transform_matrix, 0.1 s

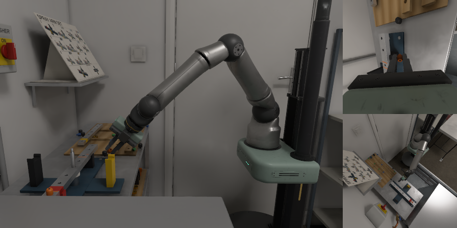R 687 233 76, 65 -16 -74, -76 -6 -65, 14. Base. Camera 478 1070 403, -1 -97 -23, -100 1 1
matrix: -0.065 -0.760 0.647 0.687 -0.985 -0.055 -0.163 0.233 0.160 -0.648 -0.745 0.076; gripper: 0.014
base: 0.000 0.000 0.000

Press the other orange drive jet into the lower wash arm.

matrix: -0.242 -0.786 0.568 0.700 -0.966 0.249 -0.067 0.239 -0.089 -0.565 -0.820 0.084; gripper: 0.000
